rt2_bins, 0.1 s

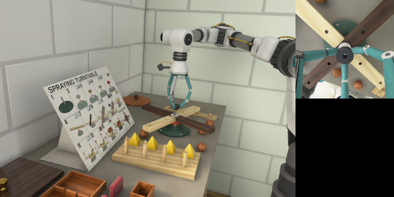R 462 -217 921, 0 0 -100, -30 -95 0, 30, tips 0 -22 198, 19 11 199, -18 11 199. Base. Camera 425 806 1270, 15 -94 -30, -98 -18 5

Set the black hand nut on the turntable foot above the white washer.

0 128 128 126 128 128 128 232 128 128 128 128 128 128 128 128 128 128 128 128
